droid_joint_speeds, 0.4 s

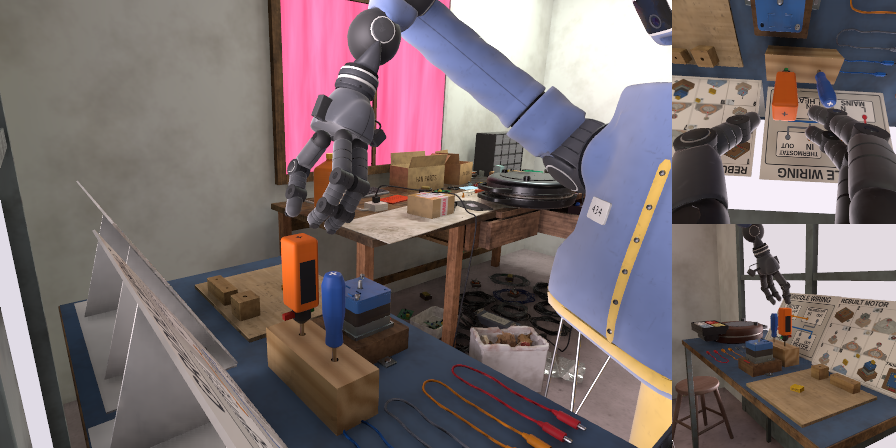R joints 133 23 -105 118 -62 12 68, 683 72 264, 37 22 -90, -52 85 -1, 62, tips 0 -43 176, 15 41 178, -15 41 178. Torso joints 518. Base. Camera 686 665 401, -6 -96 -26, -100 7 0

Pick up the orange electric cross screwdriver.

[-0.10, -0.04, -0.07, 0.00, 0.06, -0.13, 0.01, 0.59, 0.000, 0.000, 0.000, 0.000, 0.000, 0.000, 0.000, 0.000, 0.000, 0.000, 0.000, 0.000, 0.000]
